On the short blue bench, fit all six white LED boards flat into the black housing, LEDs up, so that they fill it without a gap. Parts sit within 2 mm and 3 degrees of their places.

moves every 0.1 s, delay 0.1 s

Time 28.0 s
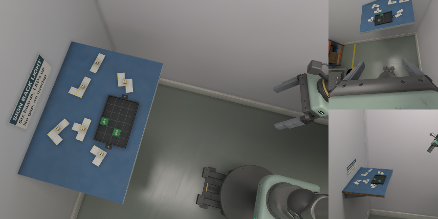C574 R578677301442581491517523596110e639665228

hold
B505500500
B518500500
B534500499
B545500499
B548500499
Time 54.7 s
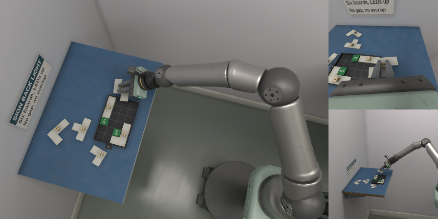C574 R455741334423563508510500599012e572654307

R496503469500511499500
R497506478500508500500e493498495
R498509487500504500500e495504501
R499513494500502500500e497509507
R500514498
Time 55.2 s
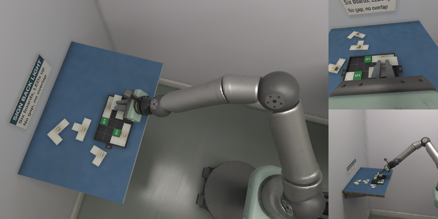C574 R453745321425564519525500597012e569653305

R500511500
R500507501
R500503500
hold
hold
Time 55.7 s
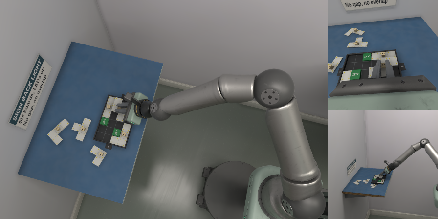C574 R453749321425563520525500597012e569657308

hold
R500501500
R500502500
R500503500
R500504500
R500504500
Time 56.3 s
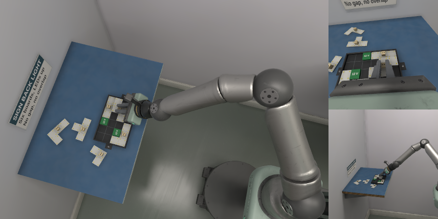C574 R453750321425564520525500597012e569658309

R500504501
R500504501
R500503501500499500500
hold
hold
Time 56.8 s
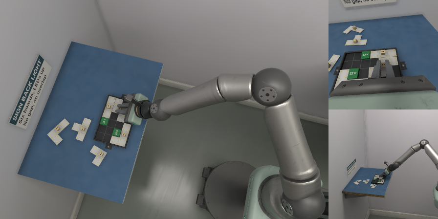C574 R453752321425564519525500597012e569659310

hold
hold
hold
R500500500500500500511
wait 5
R500493500
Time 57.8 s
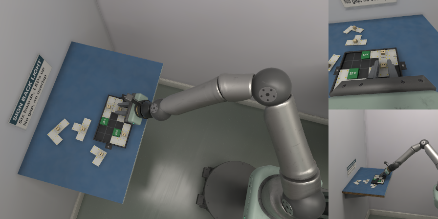C574 R453752321425564519525500597023e569659310

R499486500
R495483496
R489484493500501500515
R480486488
R472489483500502501500
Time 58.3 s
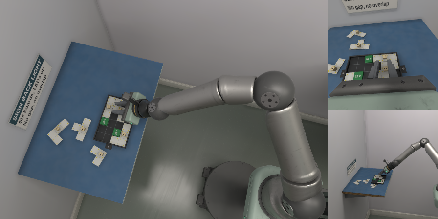C574 R450745319425563520525500597038e564652302

R467494480
R465498478500502501500
R463499477501502501500
R464501478501502500500
R468506480500502500500
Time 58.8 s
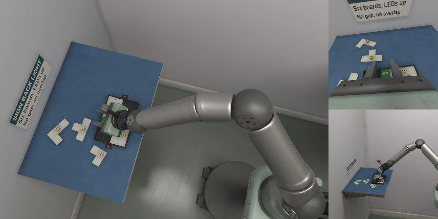C574 R431742307425562522528500596038e547654288

R474512484500502501500
R483513490
R490510494
R495505497
R499502500
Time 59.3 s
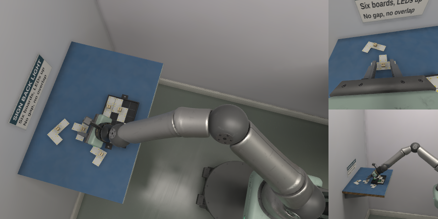C574 R420748300425562524531500595038e539661285

hold
hold
R497506501
R494512502
R494513502
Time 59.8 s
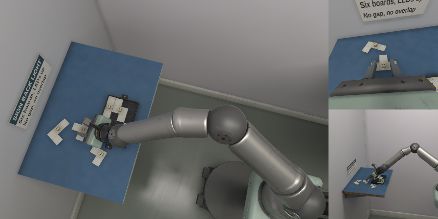C574 R419750301425562524531500595038e538663286

R497509501
R499504500
hold
hold
R500500500500500500462
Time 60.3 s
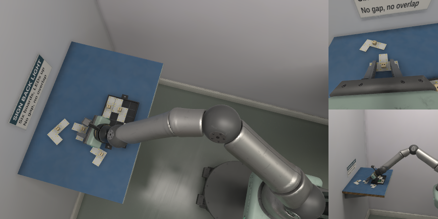C574 R418753301425562524531500595038e537666286

hold
hold
hold
hold
hold
R500493500500501500500
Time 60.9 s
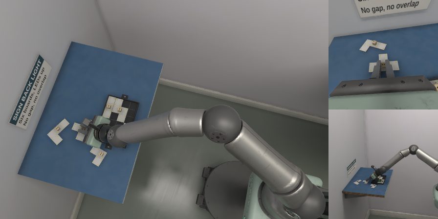C574 R418753301425562524531500595012e537666286

R500485499
R501479493500503500500
R502478489500506500500
R503481481500510500500
R504487475500514500500
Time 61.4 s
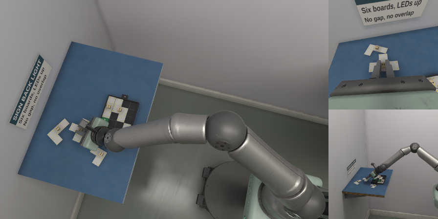C574 R419743296428562531540501592012e537658278

R504493470501517500500
R505498467501519499500
R505500465500519500500
R505500465500519500500
R506500466500519500500
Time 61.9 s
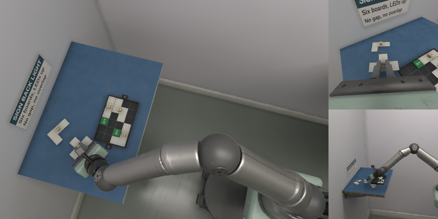C574 R422741278443561554569500573012e530657263

R506500466500519500500
R505500466500519500500
R505500466500519500500
R505502469500517500500
R504504475500514500500
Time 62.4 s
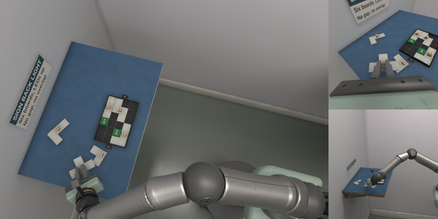C574 R425741259465562570590500544012e522666247

R503506483500509499500
R502510489500506500500
R501518495
R500525499
R500519501
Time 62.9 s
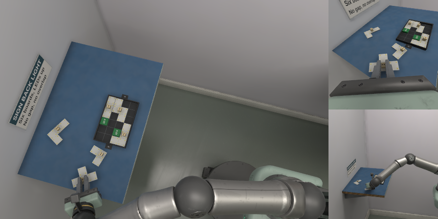C574 R426749254473562574594500535012e518674241

R500509501
R500505500
R499505500
hold
hold
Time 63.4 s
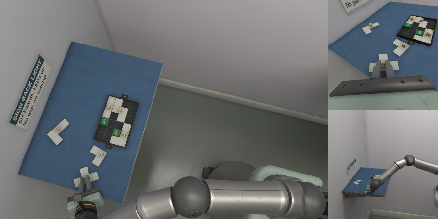C574 R426753254473562574594500535012e517676241

hold
R500500500500500500511
hold
hold
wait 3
R500493500
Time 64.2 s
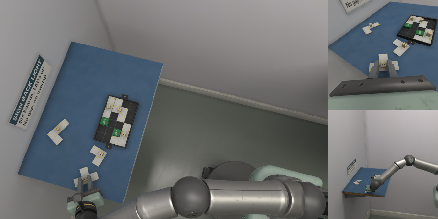C574 R426753254473562574594500535023e517676241

R500486500
R501483500500497500500
R500483500500494500515
R500483501500490500500
R500486500500487499500
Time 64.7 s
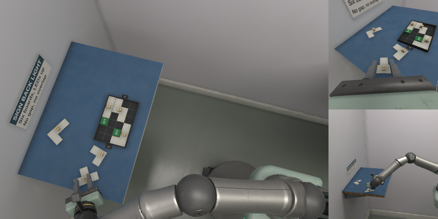C574 R426744254466562571590500543038e521667244

R500492500500484500500
R500498499500482500500
R500499500499482500500
R500500500499482500500
R500500500500482499500
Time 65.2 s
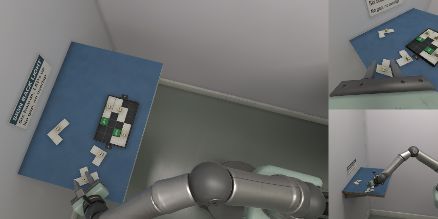C574 R426742254445562556571500570038e528656251

R500500499500482499500
R501500499499482500500
R501500500499482500500
R500500500500482500500
R500500500500482500500
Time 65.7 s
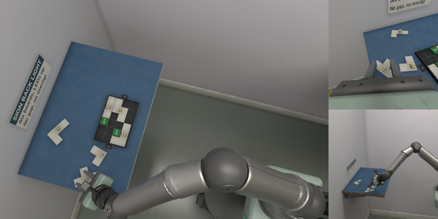C574 R426742254429563533542500591038e535650258

R501500500500482500500
R500500500500481500500
R500500499500481499500
R500500499499482499500
R501500499499482500500
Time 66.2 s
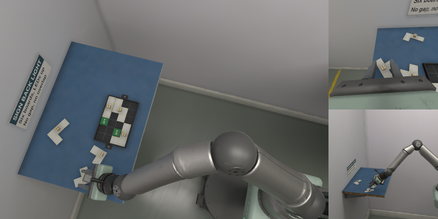C574 R426742253423563507508500600038e540648268

R501500500500482500500
R501500500500482500500
R501501499500482500500
R500506501500484500500
R500511500499487500500
